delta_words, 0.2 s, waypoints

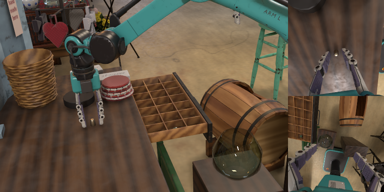R 357 402 1290, 0 100 0, 98 0 20, 116. L -216 592 1013, 0 100 0, 98 1 20, 41. Camera 1285, -4 46 89, 100 9 0

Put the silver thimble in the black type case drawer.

R tipaway 0 L near 1 close 40
